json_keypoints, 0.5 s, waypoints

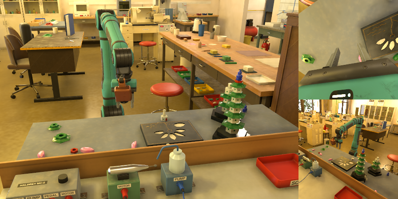R 511 113 135, -1 1 -100, 4 100 1, 55. Camera 1660 184 619, -93 3 -37, 4 100 0
{"arm": {"points": [511.8, 111.6, 254.5, 509.7, 75.9, 134.0, 512.5, 150.4, 135.0]}}

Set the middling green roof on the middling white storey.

{"arm": {"points": [565.0, -108.9, 207.1, 568.5, -144.9, 86.8, 560.2, -70.8, 87.4]}}
